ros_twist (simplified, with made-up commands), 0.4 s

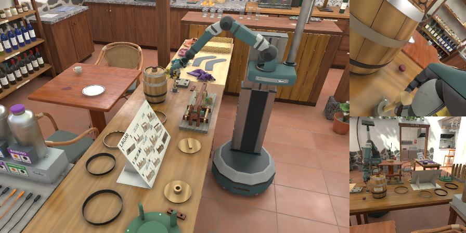R -6 -659 125, 0 0 -100, -12 -99 0, 14, tips 15 26 124, 15 67 125, 7 44 68. Base. Camera 1801 -205 1049, -79 -20 -57, -25 97 0

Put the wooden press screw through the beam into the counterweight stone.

twist: {linear: {x: 0.027, y: 0.116, z: 0.127}, angular: {x: -0.01, y: 0.00, z: 0.02}}
gripper: {position: 0.001}
thumb: {thumb_x: 0.000, thumb_y: 0.000, thumb_z: 0.000}
index: {index_x: 0.000, index_y: 0.000, index_z: 0.000}
middle: {middle_x: 0.000, middle_y: 0.000, middle_z: -0.011}
cmd_vel: {linear: {x: 0.000, y: 0.000}, angular: {z: 0.000}}
